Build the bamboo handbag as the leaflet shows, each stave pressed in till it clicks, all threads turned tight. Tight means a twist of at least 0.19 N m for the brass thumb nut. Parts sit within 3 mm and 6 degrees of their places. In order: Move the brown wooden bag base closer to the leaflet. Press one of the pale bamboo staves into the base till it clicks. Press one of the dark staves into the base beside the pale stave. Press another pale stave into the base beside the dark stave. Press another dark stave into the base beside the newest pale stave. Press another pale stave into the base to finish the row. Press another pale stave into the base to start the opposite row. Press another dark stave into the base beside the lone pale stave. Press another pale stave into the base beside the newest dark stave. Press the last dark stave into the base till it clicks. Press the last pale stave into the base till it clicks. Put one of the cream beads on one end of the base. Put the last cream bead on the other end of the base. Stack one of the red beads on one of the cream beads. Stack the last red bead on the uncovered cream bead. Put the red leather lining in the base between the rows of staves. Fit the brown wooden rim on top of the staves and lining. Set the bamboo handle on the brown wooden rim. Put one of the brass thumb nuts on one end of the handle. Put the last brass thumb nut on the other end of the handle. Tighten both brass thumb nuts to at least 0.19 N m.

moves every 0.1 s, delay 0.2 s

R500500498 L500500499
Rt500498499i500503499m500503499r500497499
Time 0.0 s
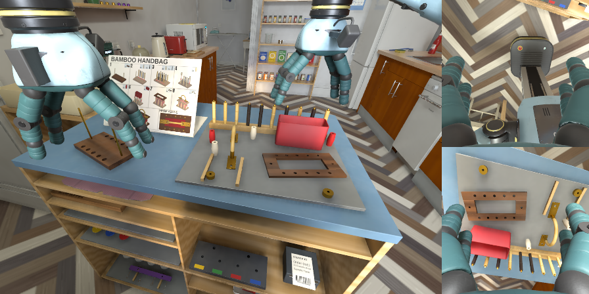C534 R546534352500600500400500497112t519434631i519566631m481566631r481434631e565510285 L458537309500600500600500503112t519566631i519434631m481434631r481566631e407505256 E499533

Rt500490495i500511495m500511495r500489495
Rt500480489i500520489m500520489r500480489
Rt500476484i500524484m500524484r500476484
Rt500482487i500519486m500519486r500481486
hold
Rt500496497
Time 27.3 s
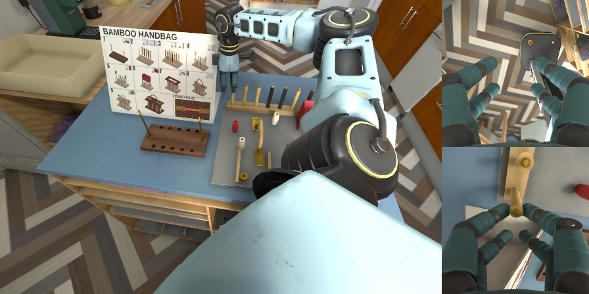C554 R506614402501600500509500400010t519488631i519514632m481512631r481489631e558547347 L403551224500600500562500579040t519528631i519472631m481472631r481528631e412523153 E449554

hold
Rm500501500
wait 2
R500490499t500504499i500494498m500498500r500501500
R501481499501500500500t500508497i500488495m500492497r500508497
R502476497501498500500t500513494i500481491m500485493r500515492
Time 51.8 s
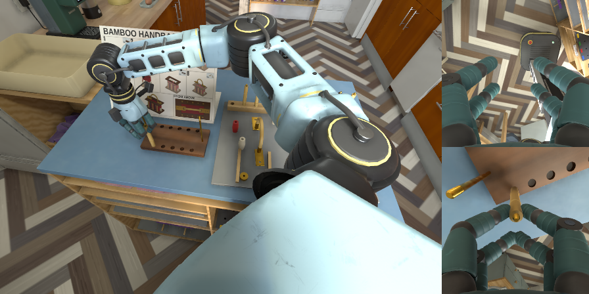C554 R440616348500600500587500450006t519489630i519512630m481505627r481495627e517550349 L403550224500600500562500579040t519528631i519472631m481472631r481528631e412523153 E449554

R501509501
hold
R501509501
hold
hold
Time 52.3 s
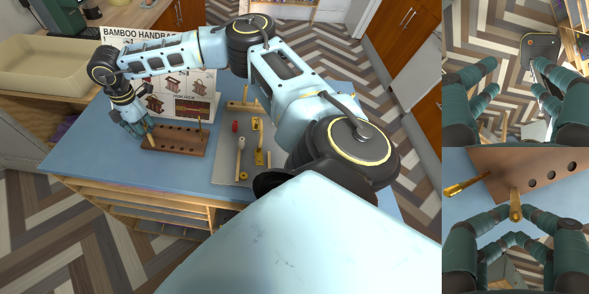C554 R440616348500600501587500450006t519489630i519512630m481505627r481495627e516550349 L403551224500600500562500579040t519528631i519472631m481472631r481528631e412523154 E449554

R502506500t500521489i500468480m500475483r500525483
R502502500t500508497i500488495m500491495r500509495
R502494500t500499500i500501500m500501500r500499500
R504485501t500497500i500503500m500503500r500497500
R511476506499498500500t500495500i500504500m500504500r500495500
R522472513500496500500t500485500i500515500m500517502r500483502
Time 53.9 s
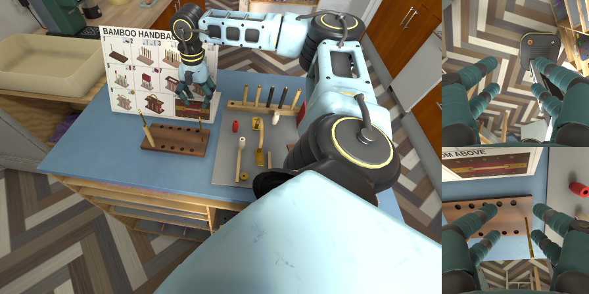C554 R485606376500600499598500482039t519472631i519528631m481528631r481472631e554549349 L403550224500600500562500579040t519528631i519472631m481472631r481528631e412523153 E449554

R578498524500484499500
R579498521500484499500
R580497518500485499500
R580497516500485499500e532507474 Le499500501
R576498514500486499500e527508475
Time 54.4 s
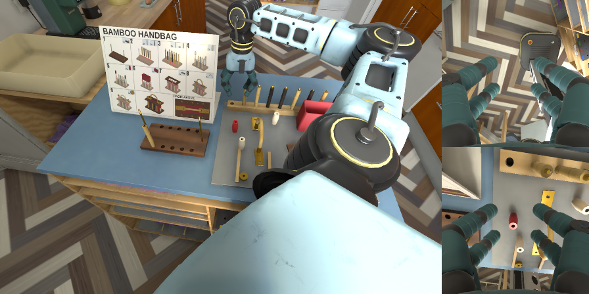C554 R518605388500600499600500506039t519472631i519528631m481528631r481472631e574551340 L403550224500600500562500579040t519528631i519472631m481472631r481528631e412523153 E449554

R568500512500487499500
R549507508500491499500
R528511504501494499500
R511510501
R504505499
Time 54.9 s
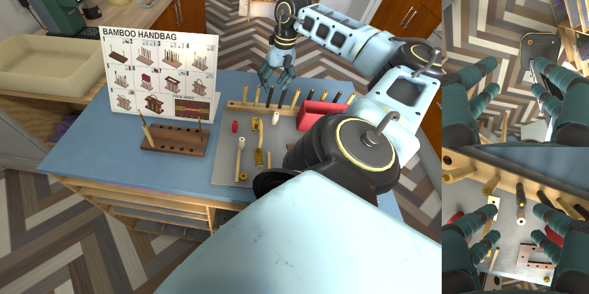C554 R546606394500600499597500525039t519472631i519528631m481528631r481472631e585554330 L403550224500600500562500579040t519528631i519472631m481472631r481528631e411524153 E449554

hold
hold
hold
hold
hold
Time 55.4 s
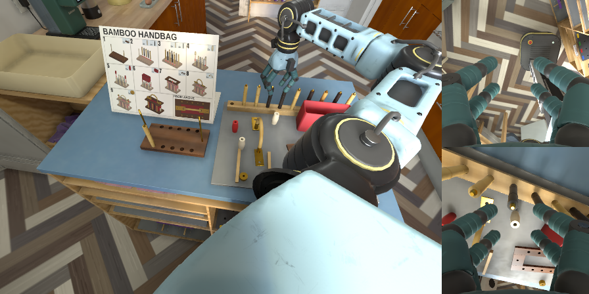C554 R548608394501600500597499526039t519472631i519528631m481528631r481472631e587554329 L403550224500600500562500579040t519528631i519472631m481472631r481528631e412523153 E449554

R499499499
hold
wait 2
R499507498t500507500i500494500m500494500r500506500
R498514498500500501500t500513500i500488500m500488500r500512500
R498517498t500513500i500488500m500488500r500512500
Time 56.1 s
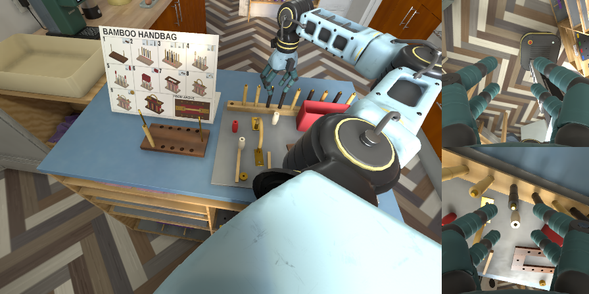C554 R548608395501600500597499526039t519472631i519528631m481528631r481472631e586554329 L403550224500600500562500579040t519528631i519472631m481472631r481528631e412523153 E449554

R499514498i500488500m500488500r500512500
R500509498t500506500i500494500m500495500r500505500
Ri500495500m500495500r500505500
Rt500504498i500495498m500496498r500504498
Rt500505497i500491496m500493497r500507497
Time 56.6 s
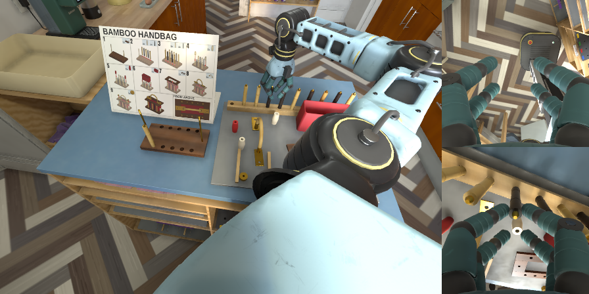C554 R547614394500600499597500526012t519486632i519514632m481514631r481486631e586554329 L403550224500600500562500579040t519528631i519472631m481472631r481528631e412523153 E449554

hold
Rt500507498i500490496m500495498r500506498
Ri500491497
hold
hold
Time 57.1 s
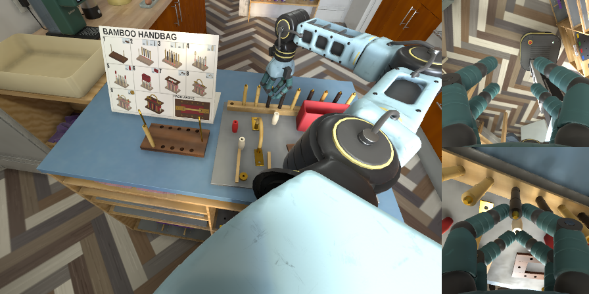C554 R547614394500600499597500526009t519488631i519513631m481507629r481494629e586554329 L403550224500600500562500579040t519528631i519472631m481472631r481528631e412523153 E449554

R500490499t500509496i500486494m500493497r500506497
R500480499t500518491i500472485m500481489r500519489
R499470499t500527484i500460472m500469477r500531477
R494467496t500529482i500458467m500467473r500533473
R474473486500498500500t500528482m500467474
R450483475500495500500i500458467e491502508
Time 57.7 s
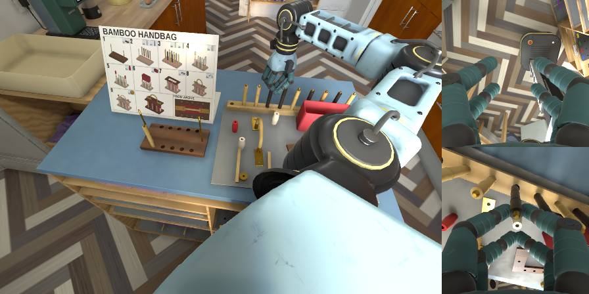C554 R547608394500600500597500526006t519490630i519513631m481505628r481496628e587554329 L403550224500600500562500579040t519528631i519472631m481472631r481528631e412523153 E449554

R431492466500493500500r500532474
R423495462500492500500t500527483
R421496460500493500500
R421497459500493501500
R421497459499492501500
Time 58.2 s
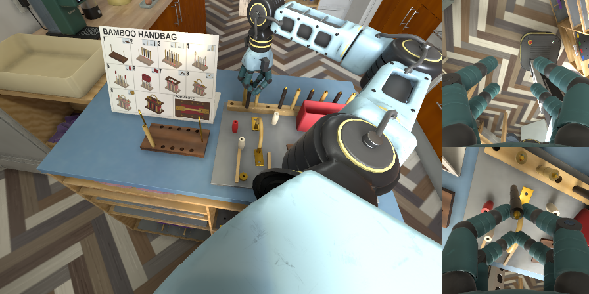C554 R526602384500600500595499533006t519490630i519512631m481505628r481496628e583553333 L403550224500600500562500579040t519528631i519472631m481472631r481528631e412523153 E449554

R420498460499492501500
R420497460499492501500
R420497460500492501500e439488526
R420497459500492501500
R421498460500492501500
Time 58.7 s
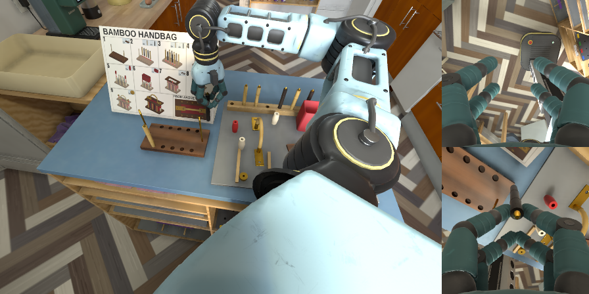C554 R489600365501600500590499544006t519490630i519512631m481505628r481496628e565550345 L403550224500600500562500579040t519528631i519472631m481472631r481528631e412523153 E449554

R427507463500492501500
R436517468500492502500
R457525478500494502500
R478526488500496502500
R494518495
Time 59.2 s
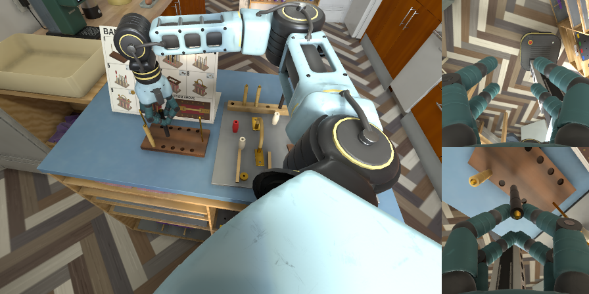C554 R458603349501600501584499555006t519490630i519512631m481505628r481496628e536546351 L403551224500600500562500579040t519528631i519472631m481472631r481528631e412523153 E449554

R500509499500499501500
hold
hold
hold
hold
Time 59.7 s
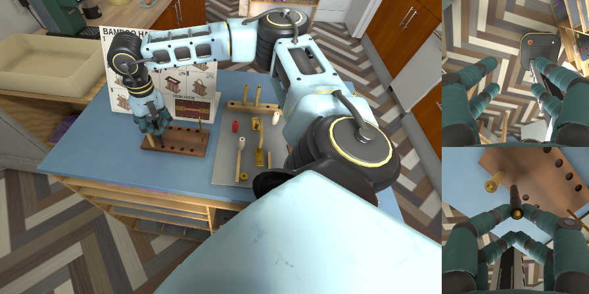C554 R454609347500600500582500557006t519490630i519512631m481505628r481496628e530549351 L403550224500600500562500579040t519528631i519472631m481472631r481528631e412524153 E449554

hold
R502500500
hold
hold
hold
R500502498502500499500
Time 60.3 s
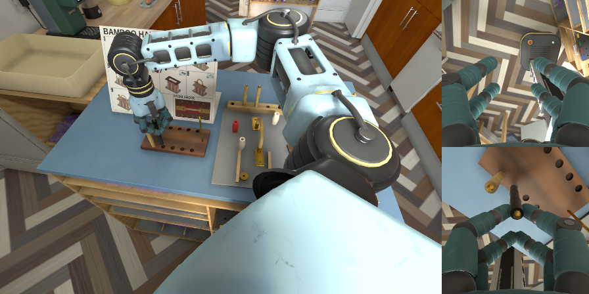C554 R454609347500600500582500557006t519490630i519512631m481505628r481496628e530549351 L403550224500600500562500579040t519528631i519472631m481472631r481528631e412524153 E449554

R499505496503500497500
R499508496
R500510497
R501510499e498501500
R501509499t500527484i500458466e498500500 Le500497500
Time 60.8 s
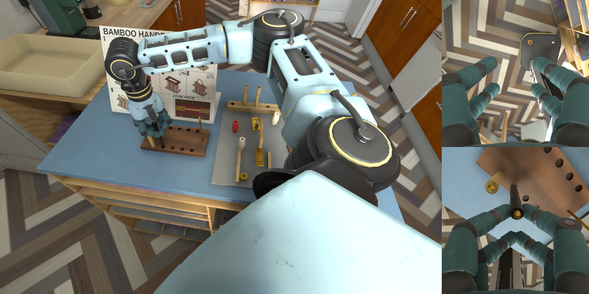C554 R454611346502600503582496557006t519490630i519512631m481505628r481496628e528549351 L403550224500600500562500579040t519528631i519472631m481472631r481528631e412524153 E449554

R501506500
hold
hold
hold
hold
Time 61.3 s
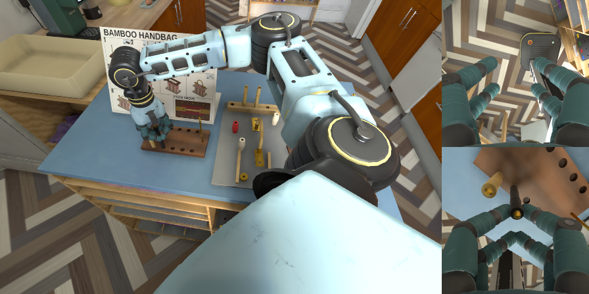C554 R454615346503600503582496557006t519490630i519512631m481505628r481496628e528550351 L403551224500600500562500579040t519528631i519472631m481472631r481528631e412524153 E449554

R501504499
R501508499
R501511500
R502511500
hold
hold
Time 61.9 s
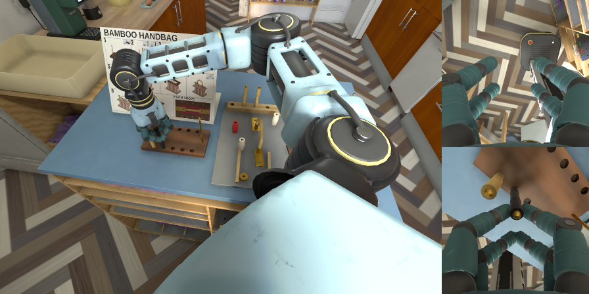C554 R453617347502600504582496557006t519490630i519512631m481505628r481496628e528551351 L403551224500600500562500579040t519528631i519472631m481472631r481528631e412524153 E449554

R501508501t500528482i500459468
R501509501
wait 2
R502506501t500521489i500466479m500474482r500526482
R502502501t500507497i500487495m500490495r500510495
R502494501t500499500i500501500m500501500r500499500
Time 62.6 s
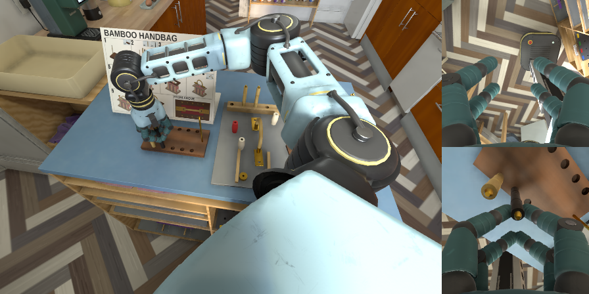C554 R453617347502600504582496557006t519491629i519513631m481505628r481496628e527551352 L402551224500600500562500579040t519528631i519472631m481472631r481528631e412524154 E449554

R503483501t500497500i500503500m500503500r500497500
R507470503t500496500i500505500m500505500r500495500
R515461507t500484501i500515500m500517502r500483502
R535467517499500501500t500482500i500512500m500517502r500482502
R553479528t500489501i500508500m500514502r500485502
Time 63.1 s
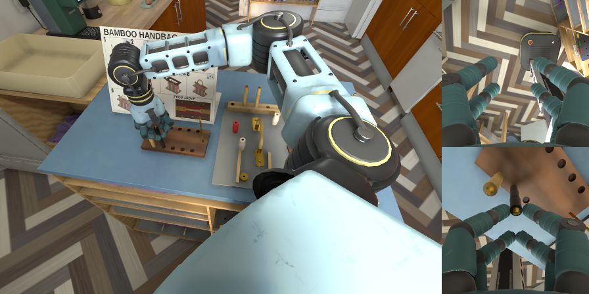C555 R454614346503600503582496557012t518487630i519516631m481508628r481493629e529549351 L403551224500600500562500579040t519528631i519472631m481472631r481528631e413524153 E449554

R566489537498500501500m500508501r500491501
R571494541498500501500m500505501
R572495541
R572496540499500500500
R571495539
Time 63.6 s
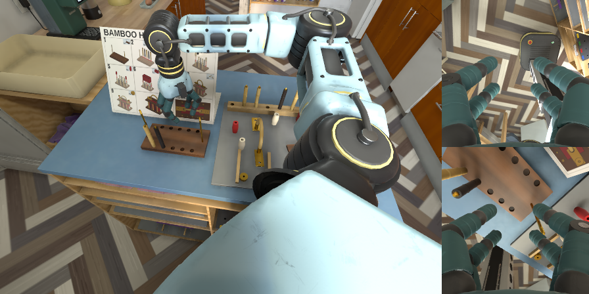C554 R475603359500600501582499557040t518472631i519528631m481526631r481473631e551548350 L403551224500600500562500579040t519528631i519472631m481472631r481528631e412524153 E449554

R572495538499499499500
R572495539
R572495540e529507481
R572495540e523507483
R570497539500500498500e517506486
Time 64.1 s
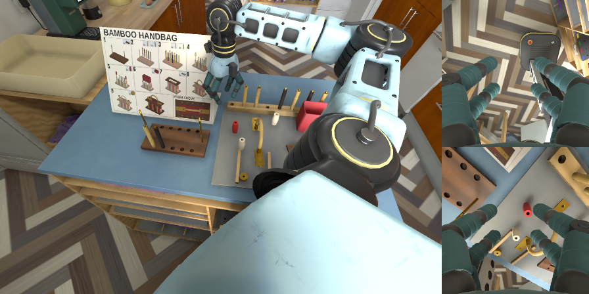C554 R502601375499600500582501558040t518472631i519528631m481528631r481473631e573551341 L403551224500600500562500579040t519528631i519472631m481472631r481528631e412524153 E449554

R563507534e512503489
R553518528e508502492
R535525518e503502496
R519523509e501502498
R507515503e500502500
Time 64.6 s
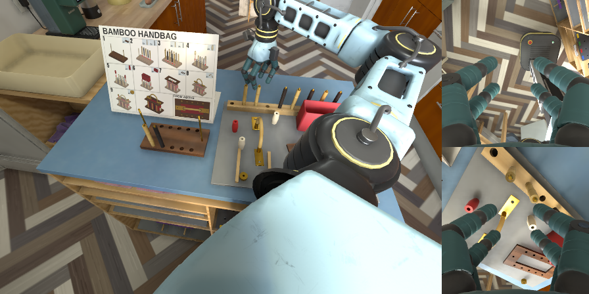C554 R533601394500600499582501558040t518472631i519528631m481528631r481473631e580552335 L403550224500600500562500579040t519528631i519472631m481472631r481528631e412523153 E449554

hold
hold
hold
hold
hold
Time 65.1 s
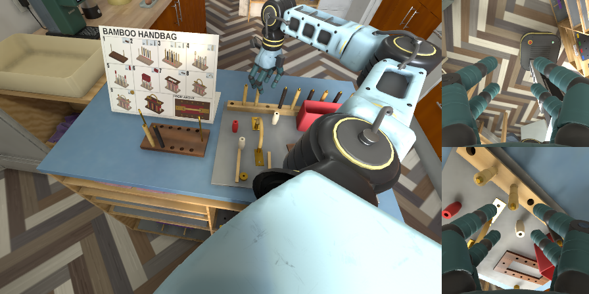C554 R538608397501600499582500558040t518472631i519528631m481528631r481473631e581553334 L403550224500600500562500579040t519528631i519472631m481472631r481528631e412523153 E449554

hold
R499499498
hold
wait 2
R500512498500500501500t500506500i500494500m500494500r500506500
R500523497t500512500i500488500m500488500r500512500
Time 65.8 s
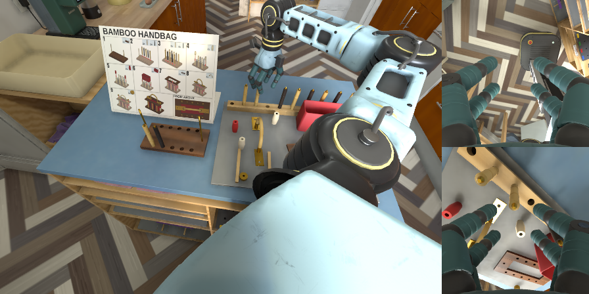C554 R537608397501600499582499558040t518472631i519528631m481528631r481473631e581553334 L403550224500600500562500579040t519528631i519472631m481472631r481528631e412523153 E449554

R500522497501501501500t500512500i500488500m500488500r500512500
R500511498t500512500i500488500m500488500r500512500
Rt500503499i500495499m500495499r500505499
Rt500504500i500496500m500496500r500504500
R500499498t500503499i500496499m500496499r500503499
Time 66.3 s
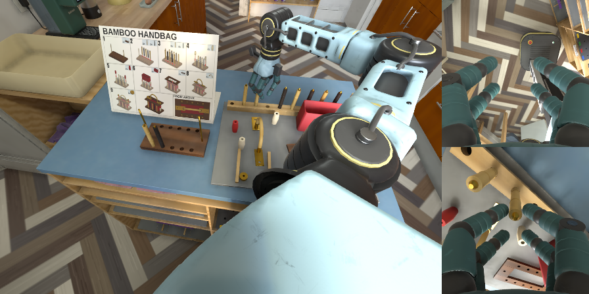C555 R537614396500600500582500557015t518485631i519516631m481516631r481485631e581553334 L403550224500600500562500579040t519528631i519472631m481472631r481528631e412523153 E449554

Rt500506498i500492497m500492497r500507497
hold
Rt500506498i500491497m500494498r500506498
Ri500491497m500497499
hold
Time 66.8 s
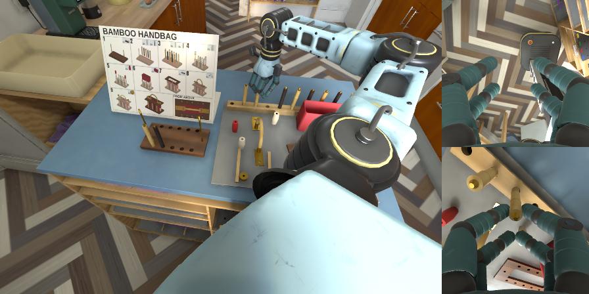C554 R537614396500600500582500557010t518488631i519513631m481507629r481492629e582553334 L403550224500600500562500579040t519528631i519472631m481472631r481528631e412523153 E449554

hold
R500490499t500512495i500480491m500488494r500512494
R500480499t500522488i500467480m500475483r500526483
R499470498t500529482i500459469m500466473r500534473
R495467495
R475473483i500459468
R453483469
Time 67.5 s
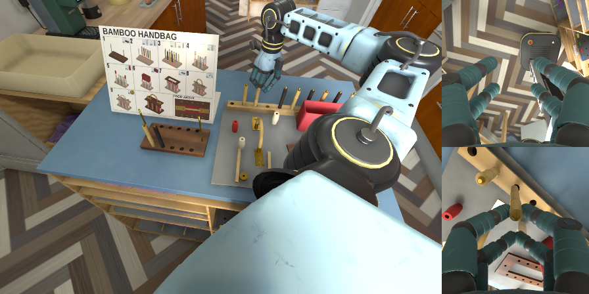C555 R537608396500600500582500557007t518489630i519512631m481505628r481495628e582553334 L403550224500600500562500579040t519528631i519472631m481472631r481528631e412523153 E449554

R435491457
R428495452
R425496450
R425497450
R425497450e459492525 Le500500499
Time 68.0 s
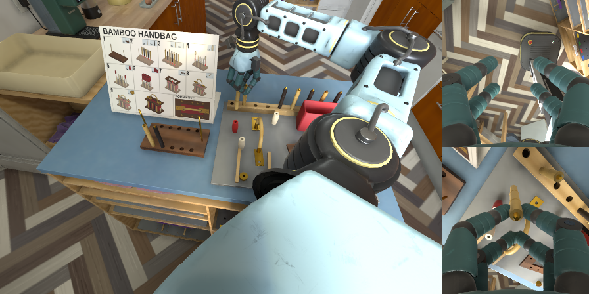C554 R518601383501600501582499557006t518489630i519512631m481505628r481495628e578551337 L403550224500600500562500579040t519528631i519472631m481472631r481528631e412523153 E449554

R425497450
R425496450
R426498450499499501500
R431507453
R440517459
